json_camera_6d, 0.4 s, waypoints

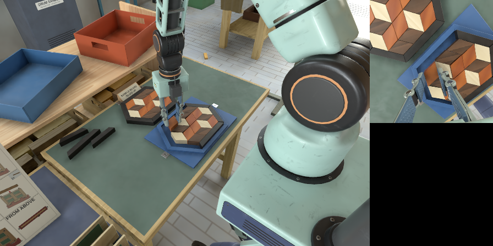R -43 -17 827, 0 71 71, 92 -28 28, 33. Base. Camera 1343, 0 -70 -71
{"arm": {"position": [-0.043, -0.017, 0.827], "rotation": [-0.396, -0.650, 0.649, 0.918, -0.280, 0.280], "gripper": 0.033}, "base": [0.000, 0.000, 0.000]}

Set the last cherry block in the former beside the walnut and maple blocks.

{"arm": {"position": [-0.043, -0.011, 0.831], "rotation": [-0.395, -0.650, 0.649, 0.918, -0.276, 0.283], "gripper": 0.048}, "base": [0.000, 0.000, 0.000]}
